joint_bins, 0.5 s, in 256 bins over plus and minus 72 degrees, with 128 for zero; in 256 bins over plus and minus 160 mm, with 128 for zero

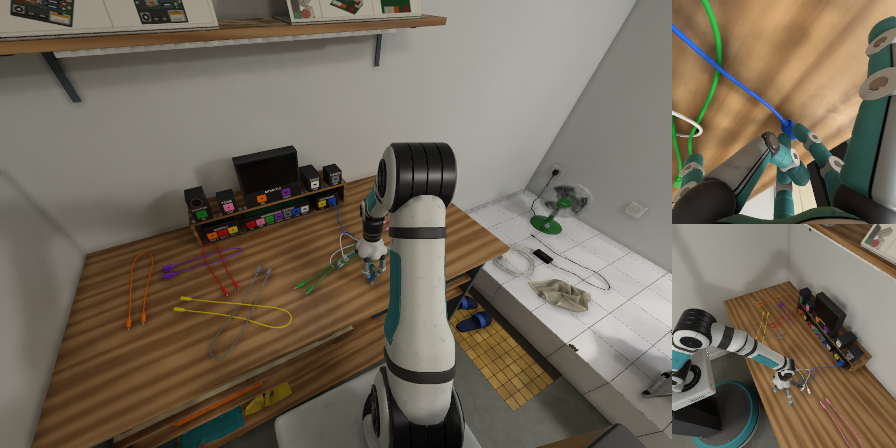R joints 23 34 108 -2 47 171, 489 -190 27, -16 4 -99, -96 21 16, 26, tips 0 28 100, 112 -36 130, 12 13 148, -9 13 146, -112 -36 129. Torso joints 631. Base. Camera 18 152 783, 67 -30 -68, -41 -91 0

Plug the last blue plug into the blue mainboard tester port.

130 129 127 128 128 126 40 128 128 128 128 128 128 125 127 127 129 129 128 128 128 128 128 128 128 128
